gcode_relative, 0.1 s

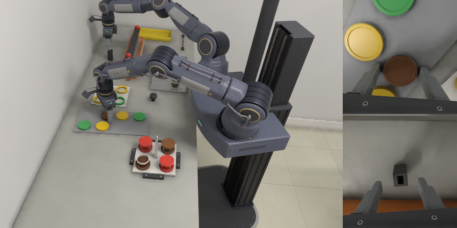R 475 -670 93, 0 1 -100, -19 -98 -1, 59. L 538 -165 20, 0 0 -100, 27 -96 0, 66. Base. Camera 587 934 962, -23 -73 -65, -97 24 8

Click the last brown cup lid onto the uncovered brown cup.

T2 G91 G1 X0.0 Y0.0 Z0.0 A0.0 B0.0 C0.0 S46.2
